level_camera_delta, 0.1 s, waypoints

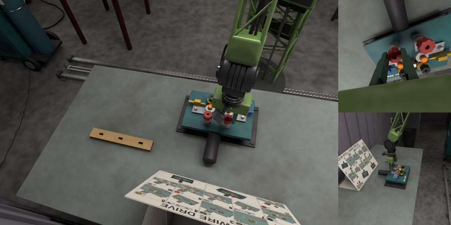R 135 700 403, 0 100 0, -93 0 36, 30. Base. Camera 1648, -8 84 54, 100 10 0

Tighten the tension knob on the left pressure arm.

R500499501500557499489 B500500500
